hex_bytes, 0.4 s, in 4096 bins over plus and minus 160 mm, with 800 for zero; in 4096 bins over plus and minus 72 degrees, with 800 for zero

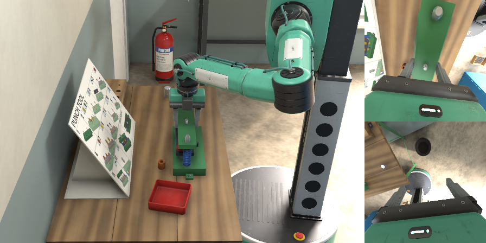R 36 626 2006, 0 100 0, 14 0 99, 110. L 29 844 1326, 0 100 1, 100 0 2, 56. Base. Camera 962, 1 53 85, 100 -2 0

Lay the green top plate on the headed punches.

7FC8047FF80080080000080480C8387FB8007FA66C800800800
